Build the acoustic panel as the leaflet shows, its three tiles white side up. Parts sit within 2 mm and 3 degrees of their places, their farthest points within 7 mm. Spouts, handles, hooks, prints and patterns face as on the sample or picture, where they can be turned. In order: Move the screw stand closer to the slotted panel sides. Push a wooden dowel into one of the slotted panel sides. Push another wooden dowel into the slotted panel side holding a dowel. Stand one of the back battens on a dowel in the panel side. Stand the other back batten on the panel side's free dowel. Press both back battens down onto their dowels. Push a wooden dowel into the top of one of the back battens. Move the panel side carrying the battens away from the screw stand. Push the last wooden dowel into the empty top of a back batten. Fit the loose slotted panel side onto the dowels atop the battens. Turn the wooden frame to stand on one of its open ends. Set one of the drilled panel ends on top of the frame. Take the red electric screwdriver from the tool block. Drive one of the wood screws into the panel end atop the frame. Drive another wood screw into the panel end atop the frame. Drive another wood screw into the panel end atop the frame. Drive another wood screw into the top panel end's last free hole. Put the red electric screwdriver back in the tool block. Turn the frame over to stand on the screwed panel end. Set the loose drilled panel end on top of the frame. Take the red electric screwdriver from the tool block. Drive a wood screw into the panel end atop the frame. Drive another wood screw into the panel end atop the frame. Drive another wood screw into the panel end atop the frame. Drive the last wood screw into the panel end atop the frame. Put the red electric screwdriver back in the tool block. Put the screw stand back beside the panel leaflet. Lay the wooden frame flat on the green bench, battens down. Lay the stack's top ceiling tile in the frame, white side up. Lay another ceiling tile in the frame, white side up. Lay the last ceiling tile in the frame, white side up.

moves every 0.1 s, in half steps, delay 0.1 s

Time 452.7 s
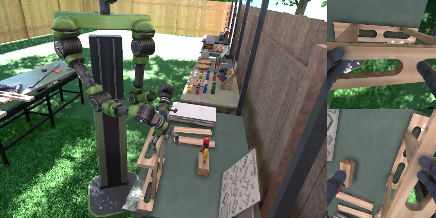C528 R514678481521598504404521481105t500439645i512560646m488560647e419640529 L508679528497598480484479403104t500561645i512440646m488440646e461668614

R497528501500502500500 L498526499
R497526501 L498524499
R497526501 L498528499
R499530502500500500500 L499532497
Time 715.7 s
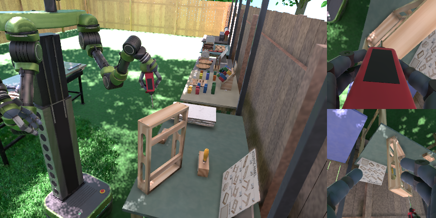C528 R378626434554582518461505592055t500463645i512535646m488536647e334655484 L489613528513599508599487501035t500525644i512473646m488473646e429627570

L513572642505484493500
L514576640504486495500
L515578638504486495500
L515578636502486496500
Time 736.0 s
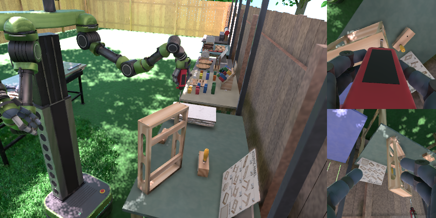C528 R378626434555582518461505592055t500463645i512535646m488536647e334655484 L534615558500600499592500539035t500525643i512473646m488474645e456607587

hold
hold
L501540503
hold
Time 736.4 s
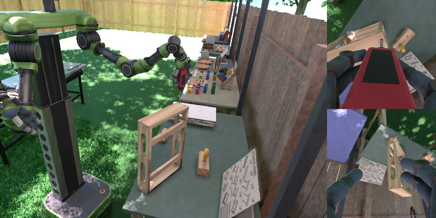C528 R377626434555582518461505592055t500463645i512535646m488536647e334655484 L534616558500600499592500539035t500525643i512473646m488474645e455607587

L503540503
L503540503
L501540503
L501542503
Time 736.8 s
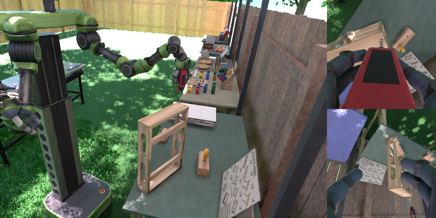C528 R377626434555582518461505592055t500463645i512535646m488536647e334655484 L534616558500600499592500539035t500525643i512473646m488474645e455608587

hold
hold
L501542503
hold
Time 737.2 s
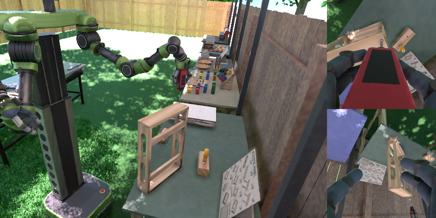C528 R377626434555582518461505592055t500463645i512535646m488536647e334655484 L534616558500600499592500539035t500525643i512473646m488474645e455608587

L503542503
L503542503
L503544503
hold
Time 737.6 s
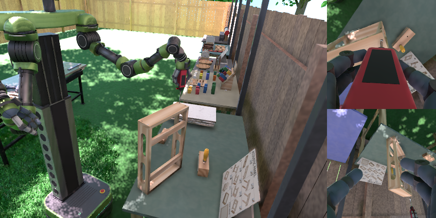C528 R377626434555582518461505592055t500463645i512535646m488536647e334655484 L534617558500600499592500539035t500525643i512473646m488474645e455608588

hold
hold
hold
hold
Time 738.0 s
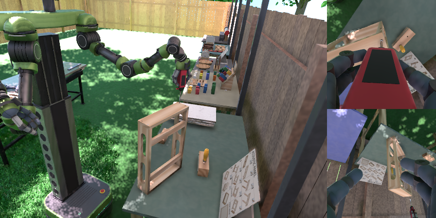C528 R377626434555582518461505592055t500463645i512535646m488536647e334655484 L534617558500600499592500539035t500525643i512473646m488474645e455608588

hold
hold
hold
L501540503
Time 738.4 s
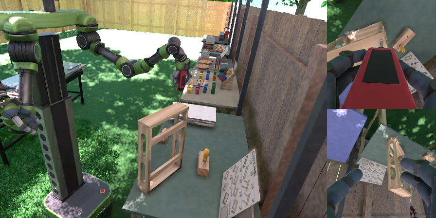C528 R377626434555582518461505592055t500463645i512535646m488536647e334655484 L534617558500600499592500539035t500525643i512473646m488474645e455608588

hold
L501540503
hold
L501540503
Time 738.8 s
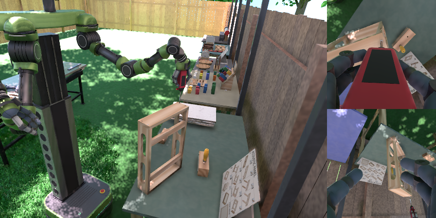C528 R377626434555582518461505592055t500463645i512535646m488536647e334655484 L534617558500600499592500539035t500525643i512473646m488474645e455608588

hold
L501542503
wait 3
L502522501
L502500501
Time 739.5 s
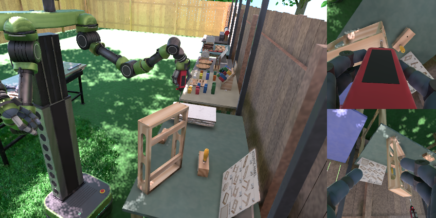C528 R377626434555582518461505592055t500463645i512535646m488536647e334655484 L534617558500600499592500539035t500525643i512473646m488474645e455609588

L502474501
L501448503
L497426512
L490420524
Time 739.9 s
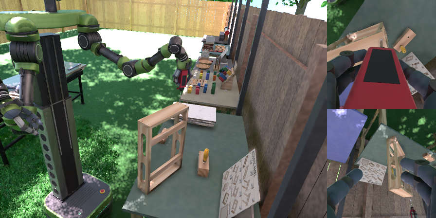C528 R379626433554582518461505592055t500463645i512535646m488536647e334655484 L535613558498600500593502538035t500525644i512473646m488473646e456605587

L485460552
L487514579
L491564600
L495592611
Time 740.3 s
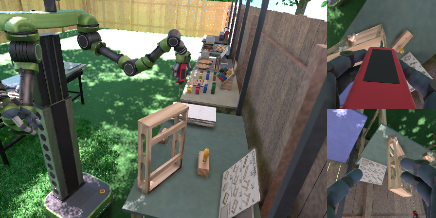C528 R378626434555582518461505592055t500463645i512535646m488536647e334655484 L533611566499600500593501537035t500525644i512473646m488473646e457609591

L495606612
L492610614
L488610612
L485610611
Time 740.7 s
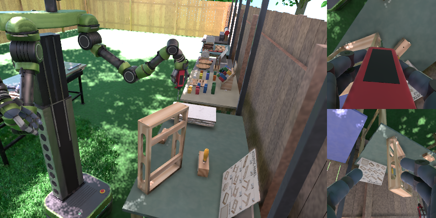C528 R379626434554582518461505592055t500463645i512535646m488536647e334655484 L533627583499600500593501537035t500525644i512473646m488473646e453625602

L486610607
L489614606
L491616605
L491616605
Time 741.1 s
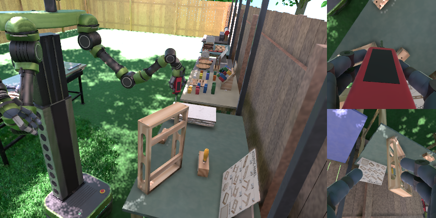C528 R378626434554582518461505592055t500463645i512535646m488536647e334655484 L531644599499600500593501537035t500525644i512473646m488473646e447637612

L490616604
L490616604
L488616603
L488616603
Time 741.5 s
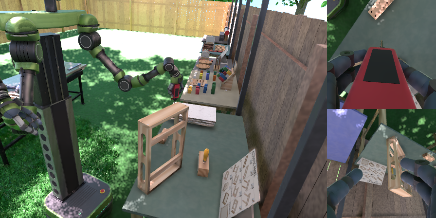C528 R378626434554582518461505592055t500463645i512535646m488536647e334655484 L530662614499600500593501537035t500525644i512473646m488473646e439647621

L489616601
L489618599
L490620598
L490620598
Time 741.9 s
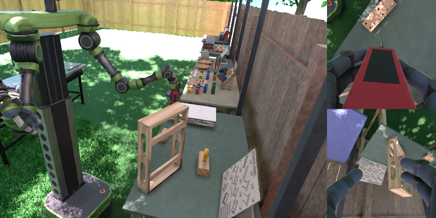C528 R378626434554582518461505592055t500463645i512535646m488536647e334655484 L529683631498600500593502537035t500525644i512473646m488473646e432653628

L491620596
L491620596
L490622593
L489624589
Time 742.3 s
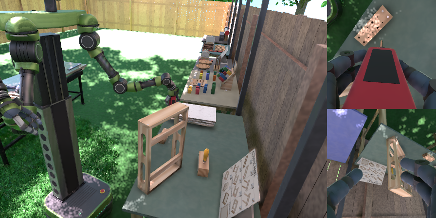C528 R378626434554582518461505592055t500463645i512535646m488536647e334655484 L528699643498600500593502537035t500525644i512473646m488473646e427656633

L491622580
L491616568
L494598547
L495576528
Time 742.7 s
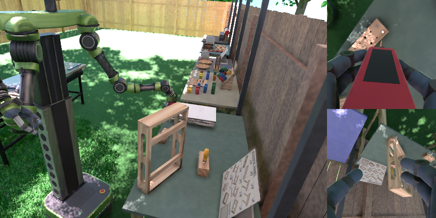C528 R378626434554582518461505592055t500463645i512535646m488536647e334655484 L527718654498600500593502537035t500525644i512473646m488473646e426657637

L497548514
hold
hold
hold
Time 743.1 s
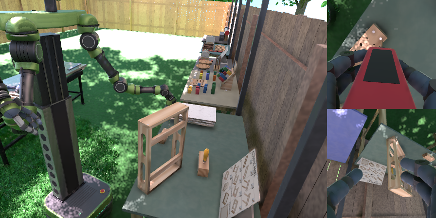C528 R378626434554582518461505592055t500463645i512535646m488536647e334655484 L527724656499600500593501537035t500525644i512473646m488473646e426656638

hold
hold
hold
L498496499
L499496497
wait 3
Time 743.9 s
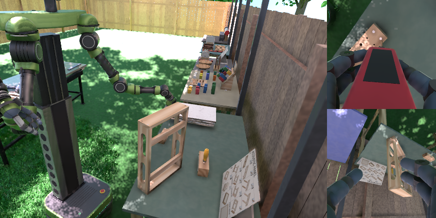C528 R378626434554582518461505592055t500463645i512535646m488536647e334655484 L527724656499600500593501537035t500525644i512473646m488473646e426656638

hold
L494506500
L491516501
L491522501
L494522500
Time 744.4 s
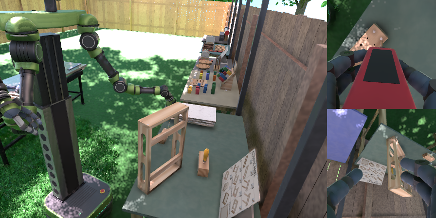C528 R378626434554582518461505592055t500463645i512535646m488536647e334655484 L526726655499600500593501537035t500525644i512473646m488473646e426657638

L496518500
L497514501
L497510501
hold
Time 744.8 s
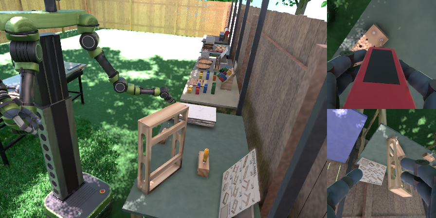C528 R378626434554582518461505592055t500463645i512535646m488536647e334655484 L526728656499600500593501537035t500525644i512473646m488473646e426656638

hold
hold
L497504501
L497498501
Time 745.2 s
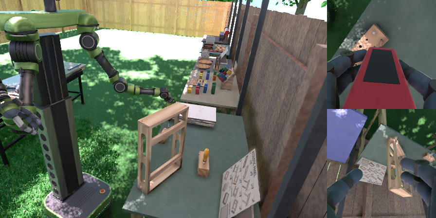C528 R378626434554582518461505592055t500463645i512535646m488536647e334655484 L526729656499600500593501537035t500525644i512473646m488473646e427656638

hold
L496498500
hold
hold
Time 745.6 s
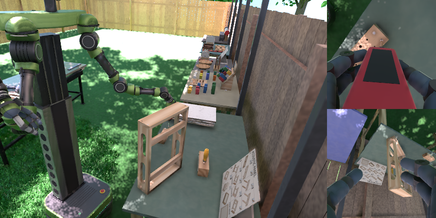C528 R378626434554582518461505592055t500463645i512535646m488536647e334655484 L526729655499600500593501537035t500525644i512473646m488473646e426657638

hold
L497478501
L497458501
L498436499
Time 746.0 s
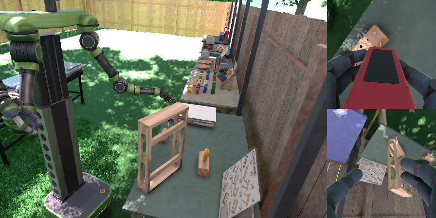C528 R379626434554582518461505592055t500463645i512535646m488536647e334655484 L526727655499600500593501537035t500525644i512473646m488473646e425657638

L499422497
L499414491506500496500
L500408478511498494500
L500396459520496489500
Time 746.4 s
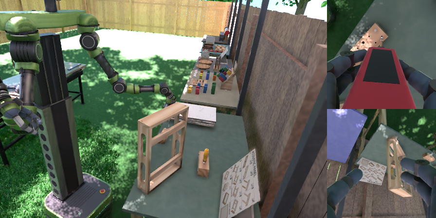C528 R378626434554582518461505592055t500463645i512535646m488536647e334655484 L526715655500600502593499537035t500525644i512473646m488473646e424658637

L501384440526494485500
L500374422529494482500
L499372413530494480500
L495372407529496482500
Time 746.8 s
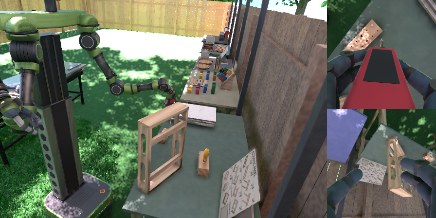C528 R378626434554582518461505592055t500463645i512535646m488536647e334655484 L527698645508598516591486539035t500525644i512473646m488473646e421660630

L492374404528498484500
L488376402526498485500
L487378400523500486500
L485382399521500487500
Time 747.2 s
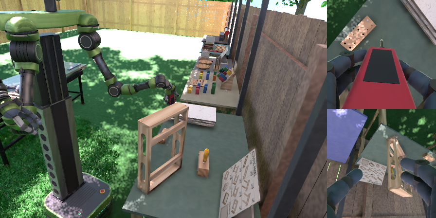C528 R378626434554582518461505592055t500463645i512535646m488536647e334655484 L526680630517594530589473537035t500525644i512473646m488473646e421659623

L483384395520502489500
L481386395516502492500
L477386393514504493500m500536485
L475390392513504495500
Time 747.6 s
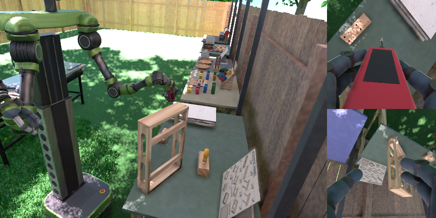C528 R378626434554582518461505592055t500463645i512535646m488536647e334655484 L524662615522590539587464533035t500525644i512473646m488473646e423657614

L473392392511506494500
L472396389510506496500
L469396388507508499500
L467398387504508500500
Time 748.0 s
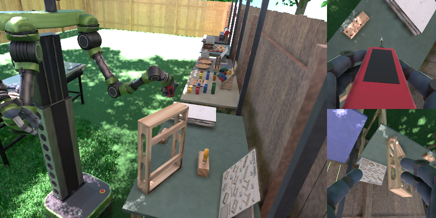C528 R378626434554582518461505592055t500463645i512535646m488536647e334655484 L520645596526586543588460527035t500525644i512473646m488473646e427652604

L465400386504510502500
L463402385501510503500
L461404384500512504500
L459406384498512506500
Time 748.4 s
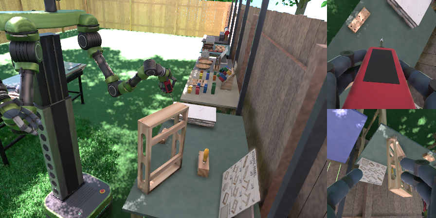C528 R378626434554582518461505592055t500463645i512535646m488536647e334655484 L515632580527586543589461523035t500525644i512473646m488473646e430645593

L457410383495514507500
L456412382494514508500
L454414381492514510500
L452416381491516511500
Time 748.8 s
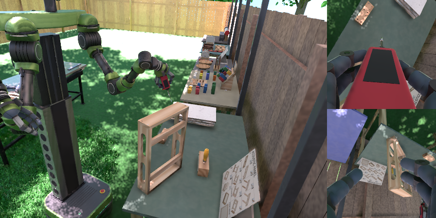C528 R378626434554582518461505592055t500463645i512535646m488536647e334655484 L509619561527588539592465517035t500525644i512473646m488473646e432635581

L450420380488516513500
L448424379488518514500
L446426378485518515500
L443430377482520517500
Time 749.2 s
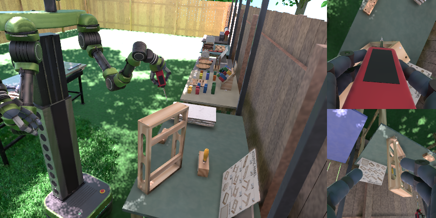C528 R378626434554582518461505592055t500463645i512535646m488536647e334655484 L502608542524592532595472510035t500525644i512473646m488473646e432623569

L441434376481520520500
L439440375478522521500
L437446375477524523500
L435454374475524524500
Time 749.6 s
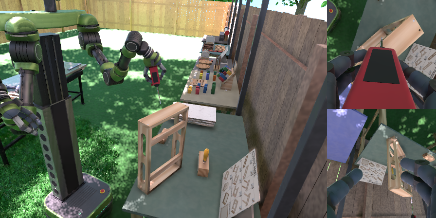C528 R378626434554582518461505592055t500463645i512535646m488536647e334655484 L492599520515597519599484501035t500525644i512473646m488473646e430610560

L434464376474526526500
L437482381473524528500
L440502393473524528500
L456522423478518521500
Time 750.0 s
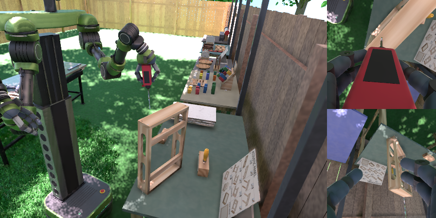C528 R378626434554582518461505592055t500463645i512535646m488536647e334655484 L483596503505600507599496491035t500525644i512473646m488473646e428600555

L472534454
L486530481
L494520498
hold
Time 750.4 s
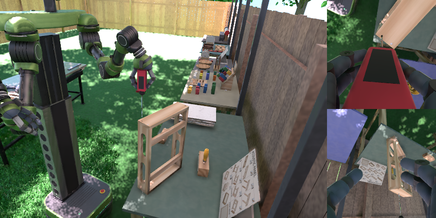C528 R378626434554582518461505592055t500463645i512535646m488536647e334655484 L480601497499600501599501486035t500525644i512473646m488473646e427601555

hold
hold
hold
L498496504
hold
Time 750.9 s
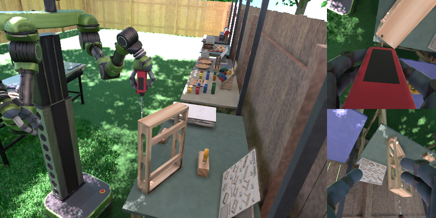C528 R378626434554582518461505592055t500463645i512535646m488536647e334655484 L480601497499600501599501486035t500525644i512473646m488473646e427602555

L498500504
L500508504499500502500
L500514504
L501518507
L501514507
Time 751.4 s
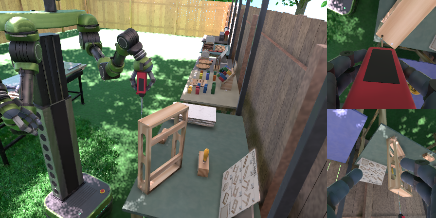C528 R378626434554582518461505592055t500463645i512535646m488536647e334655484 L480603497498600501599502486035t500525644i512473646m488473646e427603555

hold
hold
hold
hold
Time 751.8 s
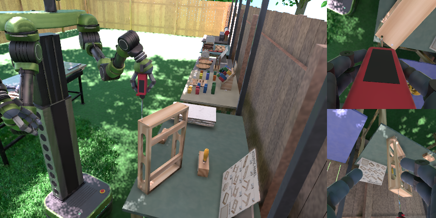C528 R378626434554582518461505592055t500463645i512535646m488536647e334655484 L480605497498600500599502486035t500525644i512473646m488473646e427604556

hold
hold
L498498506
L499498508
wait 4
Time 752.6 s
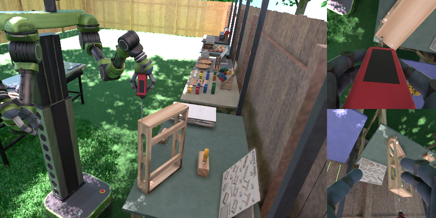C528 R378626434554582518461505592055t500463645i512535646m488536647e334655484 L481605497498600500599502486035t500525644i512473646m488473646e427604556

L497508503
L497520501
L497532501
L497534503
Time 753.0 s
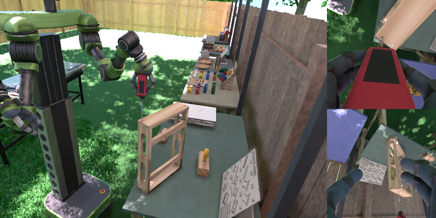C528 R378626434554582518461505592055t500463645i512535646m488536647e334655484 L480607497498600501599502486035t500525644i512473646m488473646e427606556

L498526504
L498514506
hold
hold
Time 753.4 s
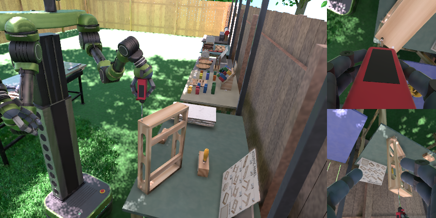C528 R378626434554582518461505592055t500463645i512535646m488536647e334655484 L480611497498600501599502486035t500525644i512473646m488473646e426608557

hold
L498502504
L498508504
L498514504
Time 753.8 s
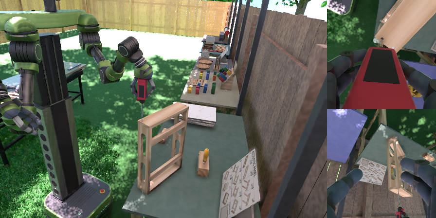C528 R378626434554582518461505592055t500463645i512535646m488536647e334655484 L480612497499600500599502486035t500525644i512473646m488473646e426609557

L498520504
L498522504
L498526504
hold
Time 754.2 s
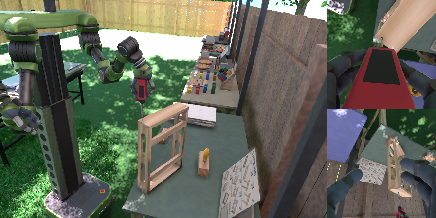C528 R378626434554582518461505592055t500463645i512535646m488536647e334655484 L480612497499600500599501486035t500525644i512473646m488473646e426609557

L501528503
L501528503
L501530503
hold
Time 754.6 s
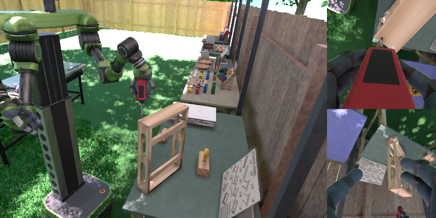C528 R378626434554582518461505592055t500463645i512535646m488536647e334655484 L480612497499600500599500486035t500525643i512473646m488473646e426609557

L499532502
hold
L499532502
hold
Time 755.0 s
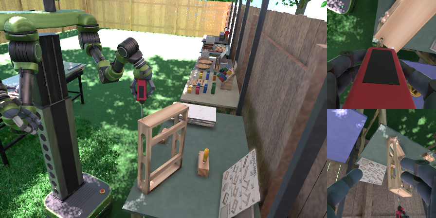C528 R378626434554582518461505592055t500463645i512535646m488536647e334655484 L480612497499600500599501487035t500525643i512473646m488473646e426609557

L499532502
L498532504
L498532504
L498532504
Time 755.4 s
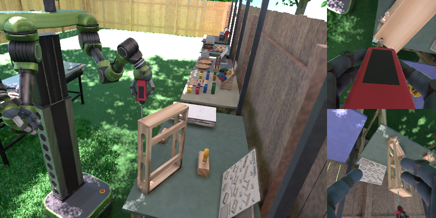C528 R378626434554582518461505592055t500463645i512535646m488536647e334655484 L480613497499600500599501487035t500525643i512473646m488473646e426610557

L499532502
L499532502
L499532502
L499534502
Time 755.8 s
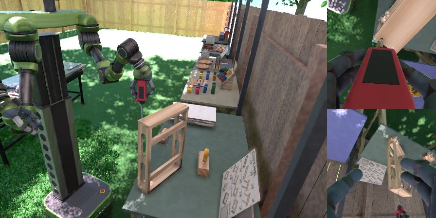C528 R378626434554582518461505592055t500463645i512535646m488536647e334655484 L480613497500600500599500487035t500525643i512473646m488473646e426610557

hold
hold
L501534503
hold
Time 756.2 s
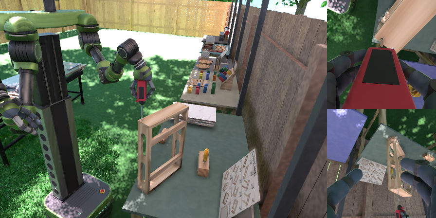C528 R378626434554582518461505592055t500463645i512535646m488536647e334655484 L480614497500600500599500487035t500525643i512473646m488473646e426610557

L499534502
L499534502
L499534502
L499534502
